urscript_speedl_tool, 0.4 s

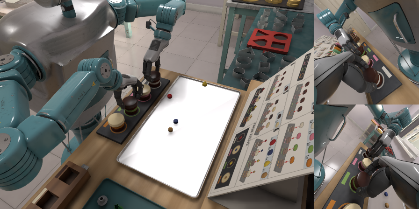R -128 538 578, 0 100 0, 62 0 78, 50, tips 15 15 124, 21 80 125, 4 80 125. L -45 538 728, 0 100 0, 47 0 88, 50, tips 15 -15 125, 21 -80 126, 4 -80 125. Base. Camera 1403, -4 70 72, 100 6 0

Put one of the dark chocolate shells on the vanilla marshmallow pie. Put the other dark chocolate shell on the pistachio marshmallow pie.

speedl(in_tool([0.002, -0.001, 0.014, 0.00, 0.00, 0.00]), a=5) # right
rq_move(161) # right
set_thumb([0.000, 0.000, 0.000]) # right
set_index([0.000, 0.000, 0.000]) # right
set_middle([0.000, 0.000, 0.000]) # right
speedl(in_tool([-0.001, 0.002, 0.014, 0.00, 0.00, 0.00]), a=5) # left
rq_move(161) # left
set_thumb([0.000, 0.000, 0.000]) # left
set_index([0.000, 0.000, 0.000]) # left
set_middle([0.000, 0.000, 0.000]) # left
set_base([0.000, 0.000, 0.000])
